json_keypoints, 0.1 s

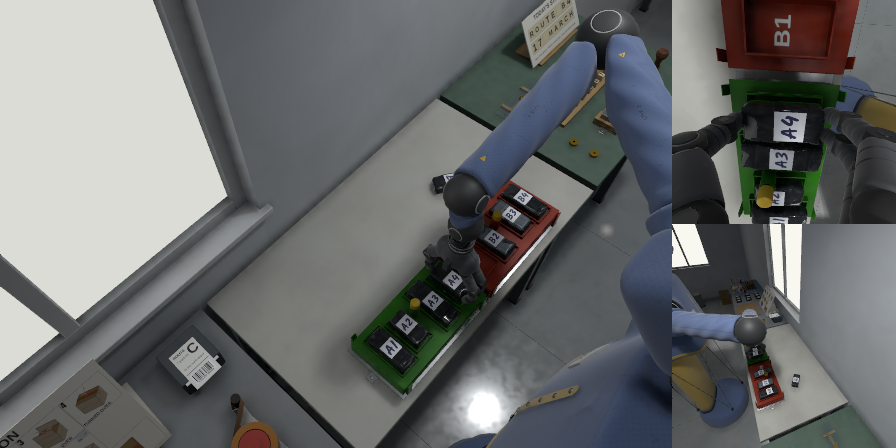R 507 -159 104, 1 0 -100, -99 -11 -1, 100, tips 0 -63 177, 15 59 178, -15 60 178. Base. Camera 153 425 1402, 44 -31 -84, -64 -76 -6
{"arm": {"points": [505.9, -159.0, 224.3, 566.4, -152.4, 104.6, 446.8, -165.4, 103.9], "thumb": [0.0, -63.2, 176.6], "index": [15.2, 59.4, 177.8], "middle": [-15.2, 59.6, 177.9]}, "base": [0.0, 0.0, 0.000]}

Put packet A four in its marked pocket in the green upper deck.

{"arm": {"points": [505.8, -158.7, 220.0, 559.1, -152.8, 100.3, 454.0, -164.2, 99.6], "thumb": [0.0, -52.4, 176.7], "index": [15.2, 50.0, 177.8], "middle": [-15.2, 51.1, 177.9]}}
